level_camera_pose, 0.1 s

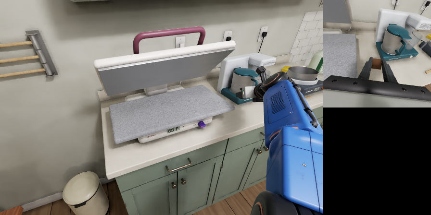R 401 409 718, 1 55 84, 100 -3 1, 33. Camera 540, -3 55 84, 100 5 0
R600602429501555584600497501033

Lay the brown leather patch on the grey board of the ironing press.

R588598428499555584600497503028
